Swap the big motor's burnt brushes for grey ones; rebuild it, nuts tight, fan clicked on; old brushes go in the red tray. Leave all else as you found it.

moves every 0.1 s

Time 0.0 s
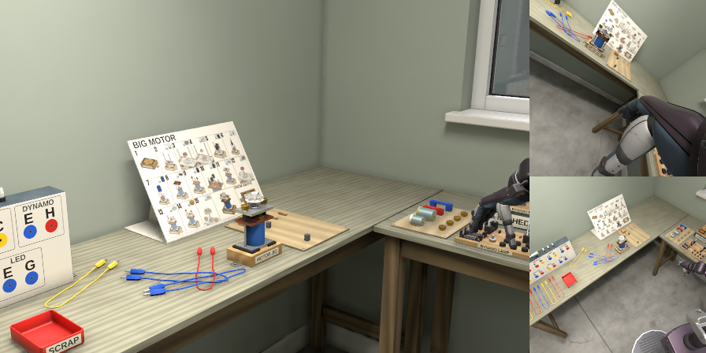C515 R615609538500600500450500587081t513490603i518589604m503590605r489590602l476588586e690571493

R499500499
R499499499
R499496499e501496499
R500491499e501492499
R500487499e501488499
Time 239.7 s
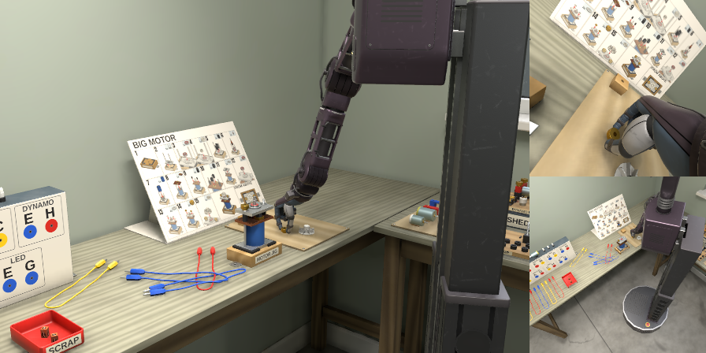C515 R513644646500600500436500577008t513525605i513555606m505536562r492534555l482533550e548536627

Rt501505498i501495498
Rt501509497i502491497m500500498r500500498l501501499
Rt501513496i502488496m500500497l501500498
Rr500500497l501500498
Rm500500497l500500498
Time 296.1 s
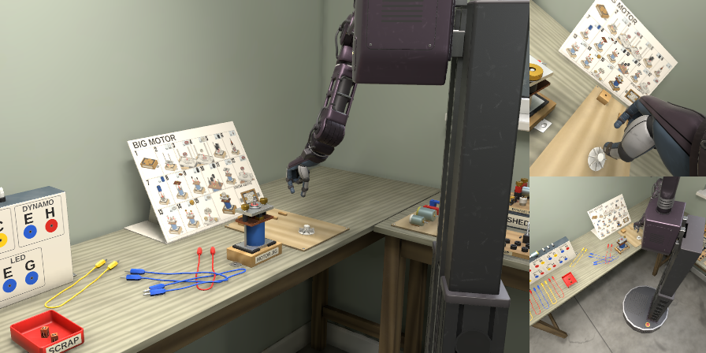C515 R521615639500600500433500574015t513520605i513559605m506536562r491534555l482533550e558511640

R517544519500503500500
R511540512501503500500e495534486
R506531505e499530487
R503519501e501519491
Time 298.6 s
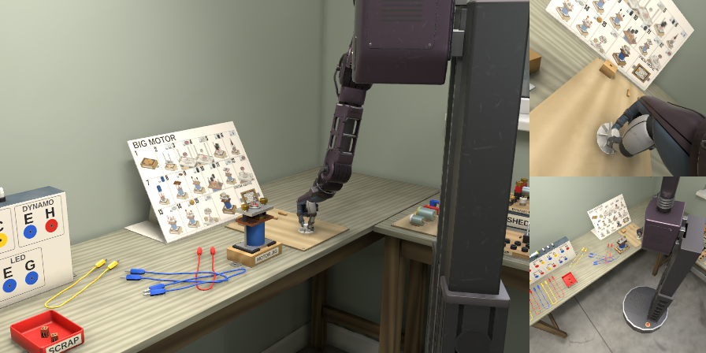C515 R529641647500600500437500578002t511529604i515551606m506537557r492534552l483533547e557532630

R499479498r500500498l500500498e510482511
R497470495500499500500i500486495m500500497r500500498
R492460491500498500500r500501498l500501498
R486455485500496500500t502515495i502484494r500501498
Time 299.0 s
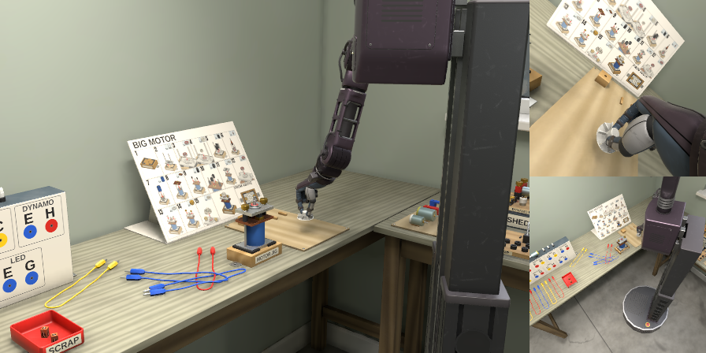C515 R527629646500600500436500577003t514529604i513552606m506537554r492534549l482533544e561522636

R481455479500495500500t502518494i503481493m500501499
R477458473500493500500t502521492i504478491r500501499l500501499
R473461469500492500500t503524490i505476490m500501499r500501499
R470466466499491500500t503526488i505474488
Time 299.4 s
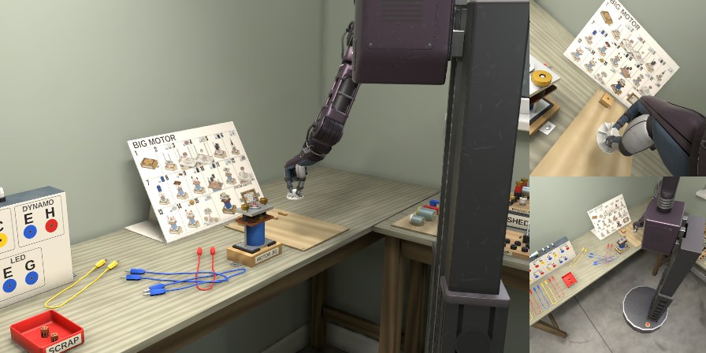C515 R520614637500600501431499572003t514529605i513552605m506538553r492535548l482534543e563511640

R469471465499491500500t503529486i506472486r500501499
R467476463500491500500t503525488i505474488
R466480461500490500500t501517493i503482493
R466484461500490500500t501513496i503486495e479509497
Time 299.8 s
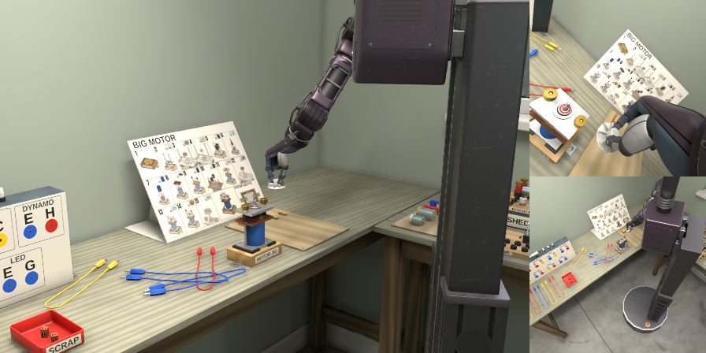C515 R505601621500600500421500561003t514529604i513552606m506538553r492536547l482535543e560511640

R467489462500490500500
R472496469500492500500i502486495
R480503477499494500500t501514495
R489505487
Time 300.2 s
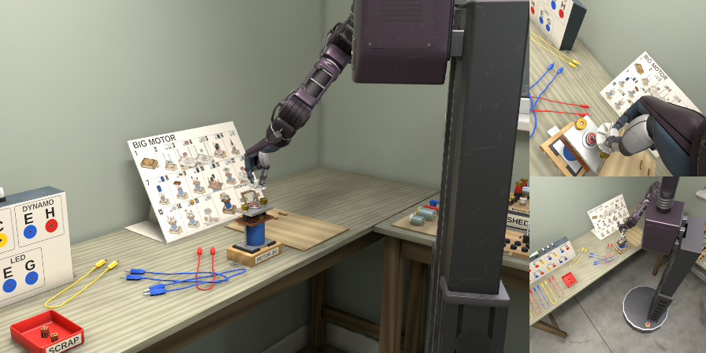C515 R493599608500600500414500551004t513528605i513552605m506538553r492536547l482535543e551516638

R496503494
hold
hold
R501504499499500500500
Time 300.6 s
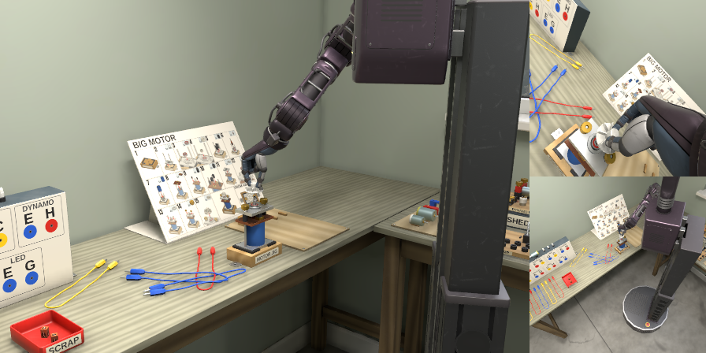C515 R492600607500600499414500551004t513528605i513552605m506538553r492536547l482535543e550517637

R501507499497500500500
R500508499
R500507499
R500506498
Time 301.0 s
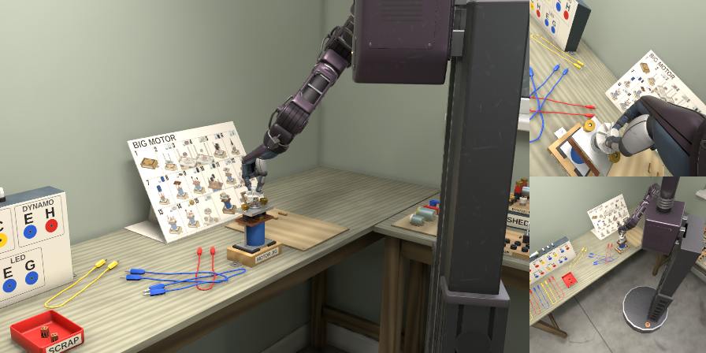C515 R492603607500600497414502551004t513528605i513552605m506538553r492536547l482535543e550518637

R500506499500500500500
R500505499
R500505499
R500503499
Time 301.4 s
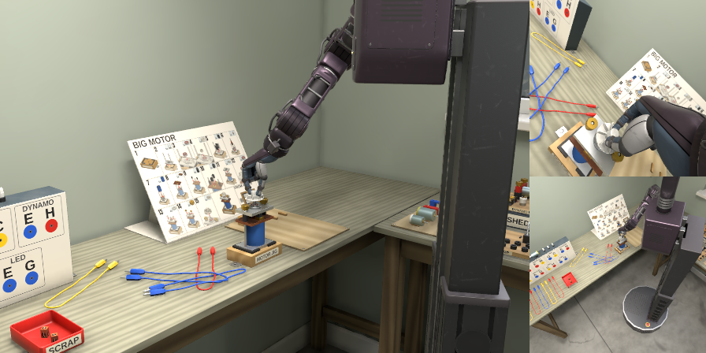C515 R493605607500600497414502551004t514528605i513552605m506538553r492536547l482535543e549520636

hold
hold
R500503499t501517494i503484494
R500505499i503483494
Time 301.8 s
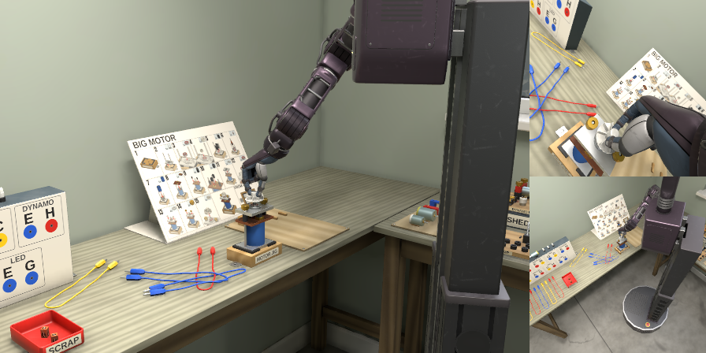C515 R492606607500600497414502551004t513528605i513551605m506538553r492536547l482535543e549520636

R500506499t501520493i503482493
R500508499t502523490i504478490
R500510499t502526488i505475488
R500512499t503530485i506472486
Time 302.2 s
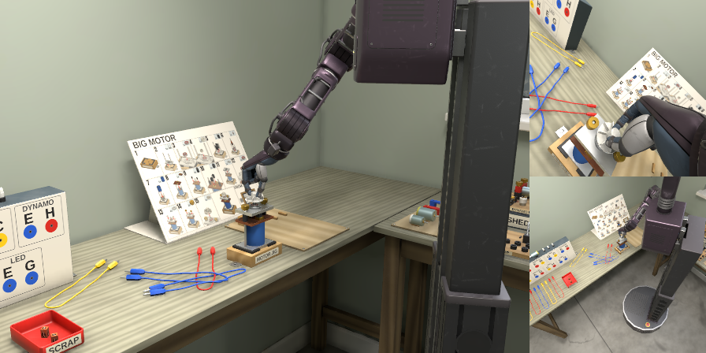C515 R492606607499600497414501551004t513529605i513551605m506538553r492536547l482535543e549521636

Rt503532483i506470483
Rt504535481i507467481
R500506500
R500503500
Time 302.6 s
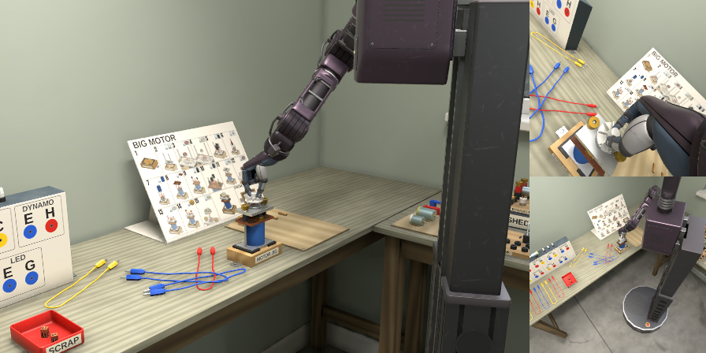C515 R493607607499600497414501551003t513529604i513551605m506538553r492536547l482535543e549521636

R500499500
R500496500
R500496499
hold
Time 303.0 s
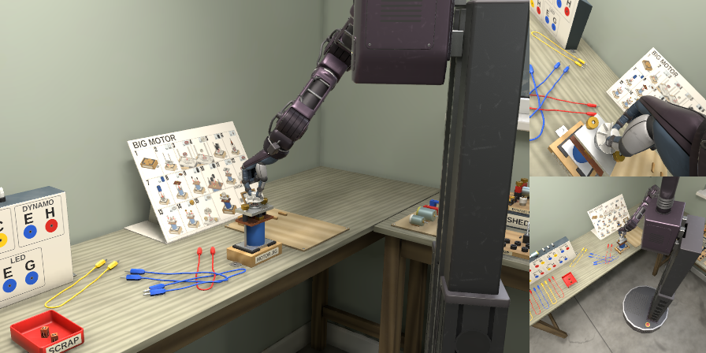C515 R493606607500600496414502551003t513529604i513551605m506538553r492536547l482535543e549520636

hold
hold
hold
R500500499t504533482i506469482
R500502499t504532483i506470483
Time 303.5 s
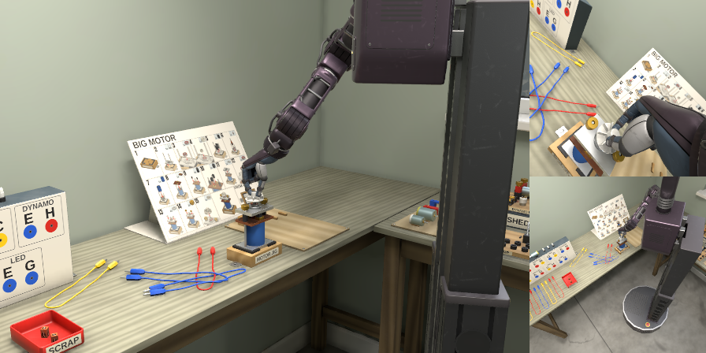C515 R492606607500600497414502551003t513529604i513551605m506538553r492536547l482535543e549520636

R500502499
R500501499t504531484i506471484
R501500499t502524490i504477490
R501499499t501515495i502486495
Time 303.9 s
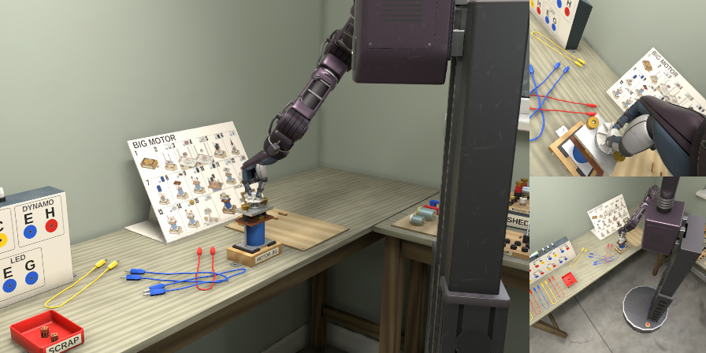C515 R493606607500600497414502551003t513529604i513551605m506538553r492536547l482535543e549521636

R500498499t501505499i501495499
R500497499t500499500i500501500
R500497499t500498500i500503500
R500496499t500496499i500504499
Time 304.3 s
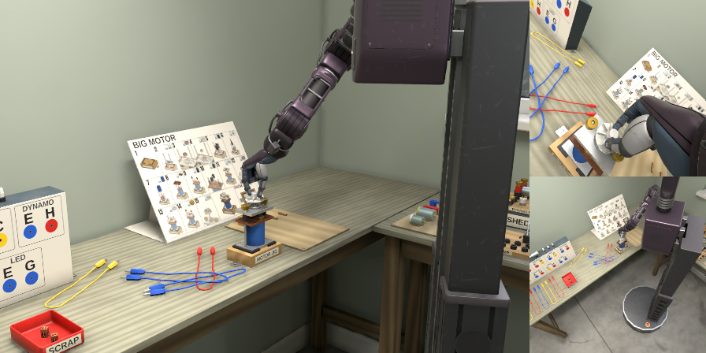C515 R493606607500600496414502551007t513526605i513554606m506538553r492536547l482535543e550520636

R500492499t500492499i500507499m500499504r500498502l500500502
R500488499t500494500i500504500m500500505r500497503l500499503
R500485499m500500505r500500504l501498505
R500486499m499500505r500500503l500499503
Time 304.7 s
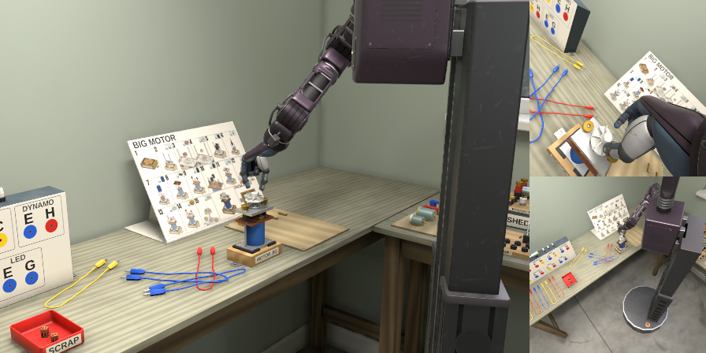C515 R493600607500600497414502551016t513519605i513559605m506537558r492535551l482533547e551518637

R500491499m499499504r500500502l500500503
R500496499m500500502r500500502
Rt500501500m500500502r500500502
hold
Rr500500502l501500501
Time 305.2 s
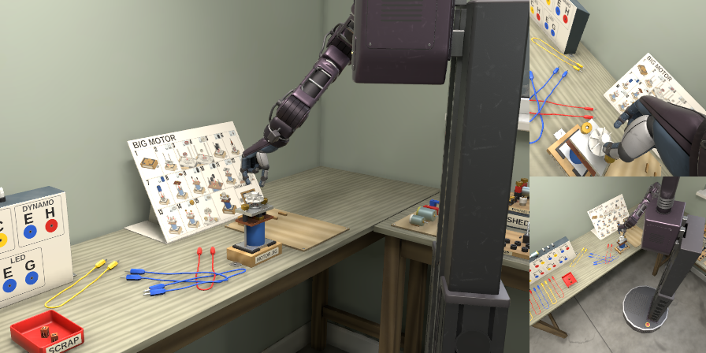C515 R493599607500600496414502551015t513520605i513559605m505537562r492534554l482533549e551516638

R500494499t500491500i500509500
R500484499
R503473499t500492500r500499501l500499501
R508465499
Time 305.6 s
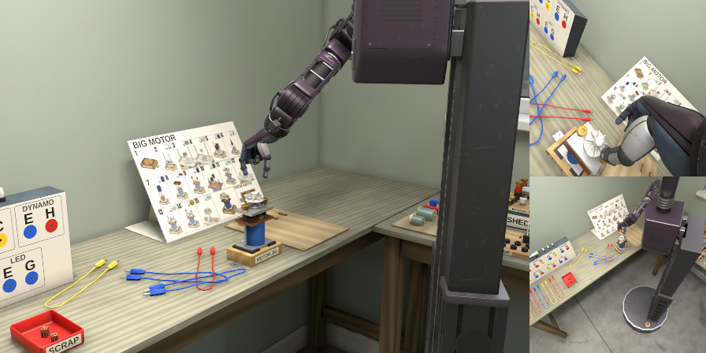C515 R493591607500600496414502551028t513511605i513567605m505537562r492534555l482533550e553513639

R517464500
R527469501
R530477502
R526484501
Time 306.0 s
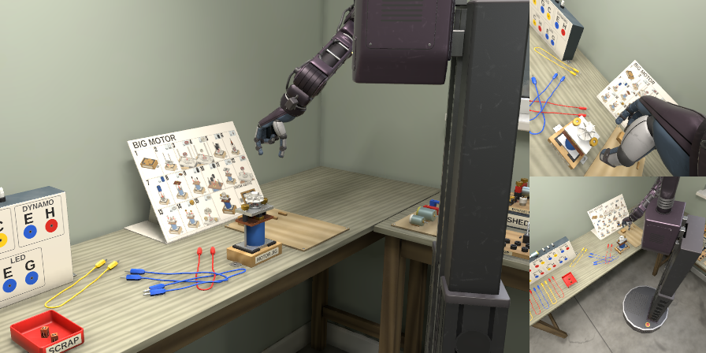C515 R504579608500600497414502551029t513511605i513568605m505537562r492533556l482532551e562503642

R516490500
R506496499
R501499499
hold
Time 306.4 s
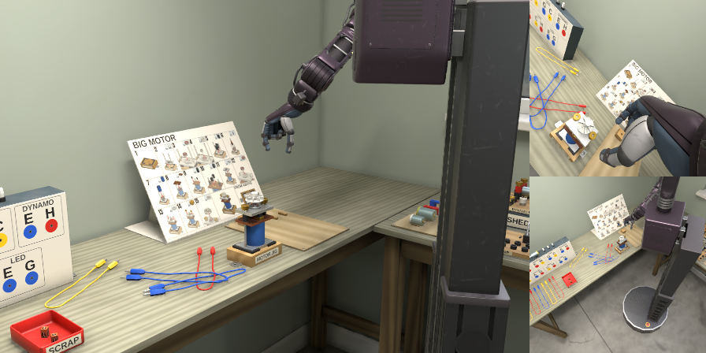C515 R507578608500600497414502551029t513511605i513568605m505537562r492533556l482532551e566499642

hold
hold
hold
hold
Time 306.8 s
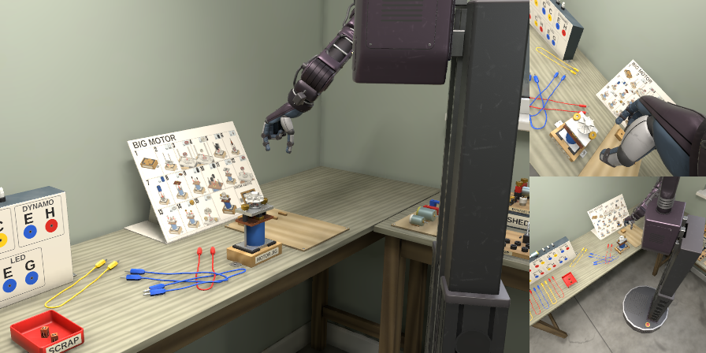C515 R507578608500600496414502551029t513511605i513568605m505537562r492533556l482532551e566499642

hold
hold
hold
hold
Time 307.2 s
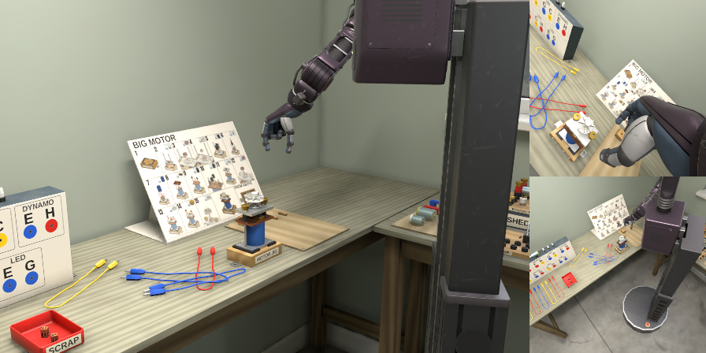C515 R507578608500600496414502551029t513511605i513568605m505537562r492533556l482532551e566499642

done
